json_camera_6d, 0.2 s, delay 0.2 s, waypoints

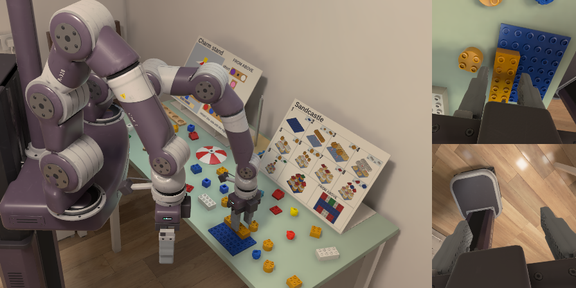R -106 207 1000, -8 83 56, 5 56 -82, 94. L 80 247 1450, -6 83 56, -79 30 -53, 41. Base. Camera 1057, 7 -83 -56
{"right": {"position": [-0.106, 0.207, 1.000], "rotation": [0.995, 0.037, 0.088, 0.052, 0.563, -0.825], "gripper": 0.094}, "left": {"position": [0.080, 0.247, 1.450], "rotation": [0.606, 0.477, -0.637, -0.793, 0.299, -0.531], "gripper": 0.041}, "base": [0.000, 0.000, 0.000]}

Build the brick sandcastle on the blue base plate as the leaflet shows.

{"right": {"position": [-0.106, 0.207, 1.000], "rotation": [0.996, 0.033, 0.084, 0.051, 0.564, -0.824], "gripper": 0.094}, "left": {"position": [0.063, 0.141, 1.529], "rotation": [0.607, 0.482, -0.632, -0.792, 0.298, -0.533], "gripper": 0.044}, "base": [0.001, 0.000, 0.000]}
